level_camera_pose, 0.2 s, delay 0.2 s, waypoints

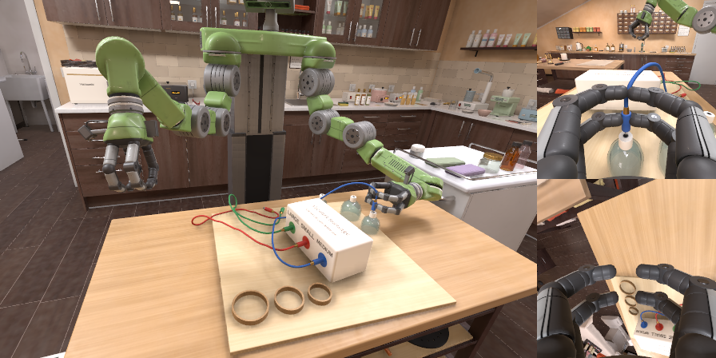R -244 252 466, 15 92 -37, -5 38 92, 21, tips 19 -18 130, 18 18 130, -18 18 131, -18 -18 131. L 323 361 684, -89 -4 -45, -45 2 89, 0, tips 17 8 130, 18 -6 131, -18 -11 129, -18 11 129. Base. Camera 479, 2 41 91, 100 -5 0
R439563366515592463495538592021t500500500i500500500m500500500r500500500 L581590421411496455455502589000t500500500i500500500m500500500r500500500 B500500500

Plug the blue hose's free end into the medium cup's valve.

R439563366514592464494537593021t500499500 L580597421410497456456501590001t501476479i500533467m500532472r500468472
